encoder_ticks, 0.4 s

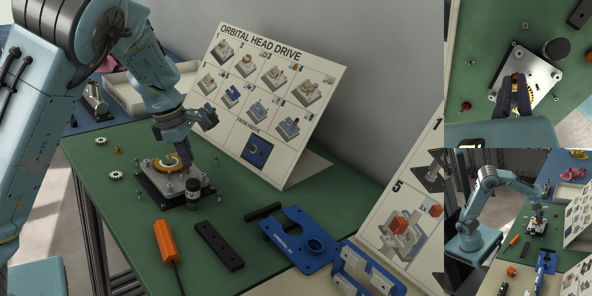R joints -1 25 47 114 -66 66 -86, 460 220 74, 28 -21 -94, -61 -79 0, 10. Torso joints 423. Base. Camera 221 -458 542, 36 77 -52, 92 -40 5
2040,2336,2583,3339,1293,2803,1071,10,423,0,0,2048

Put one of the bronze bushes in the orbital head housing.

2038,2341,2580,3343,1289,2798,1079,0,423,0,0,2048
